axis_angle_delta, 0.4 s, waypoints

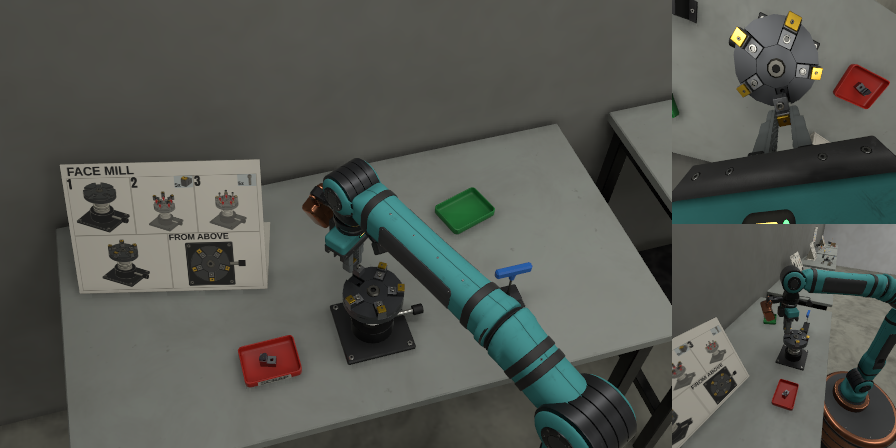R 451 396 1076, -1 0 -100, -84 54 0, 18. Camera -487 309 2374, 62 8 -78, 10 -99 -2

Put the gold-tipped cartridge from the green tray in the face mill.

position: 0.0 0.2 -1.8; rotation: 0.97 0.23 0.07 0.1; gripper: 0.0
